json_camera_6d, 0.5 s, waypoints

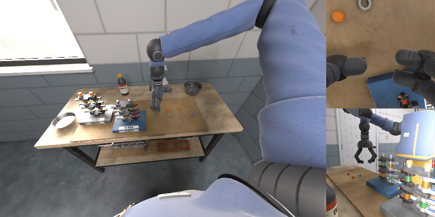R -33 -16 740, -1 70 71, -23 69 -69, 34, tips 0 -29 159, 15 27 160, -15 27 160. Base. Head -15 45. Camera 656, 0 -70 -72
{"arm": {"position": [-0.033, -0.016, 0.740], "rotation": [0.972, 0.171, -0.158, -0.233, 0.690, -0.685], "gripper": 0.034, "thumb": [0.000, -0.029, 0.159], "index": [0.015, 0.027, 0.160], "middle": [-0.015, 0.027, 0.160]}, "base": [0.000, 0.000, 0.000], "head": [-0.264, 0.792]}

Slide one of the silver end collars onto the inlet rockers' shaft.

{"arm": {"position": [0.052, 0.036, 0.822], "rotation": [0.914, 0.292, -0.283, -0.407, 0.651, -0.641], "gripper": 0.034, "thumb": [0.000, -0.029, 0.159], "index": [0.015, 0.028, 0.160], "middle": [-0.015, 0.027, 0.160]}, "base": [0.000, 0.000, 0.000], "head": [-0.263, 0.792]}
